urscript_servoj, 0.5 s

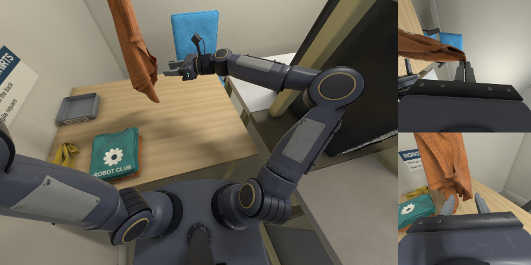R joints 16 39 51 88 25 26 -78, 562 73 259, 33 91 -26, 94 -34 0, 48. L joints -45 14 -9 44 -41 67 108, 540 154 589, 93 -4 -38, 38 -2 93, 3. Torso joints 387. Base. Head -5 58. Camera 41 -6 586, 53 -5 -85, -9 -100 0
servoj([0.2752, 0.6883, 0.8828, 1.5302, 0.4317, 0.4541, -1.3538]) # right
rq_move(144) # right
servoj([-0.7800, 0.2518, -0.1551, 0.7717, -0.7194, 1.1741, 1.8790]) # left
rq_move(249) # left
set_torso([0.387])
set_base([0.000, 0.000, 0.0000])
set_head([-0.0858, 1.0130])

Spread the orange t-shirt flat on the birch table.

servoj([0.1271, 0.7685, 0.8104, 1.4673, 0.4028, 0.3411, -1.3092]) # right
servoj([-0.7807, 0.2499, -0.1550, 0.7747, -0.7207, 1.1711, 1.8797]) # left
rq_move(255) # left
set_base([0.000, 0.000, 0.0002])
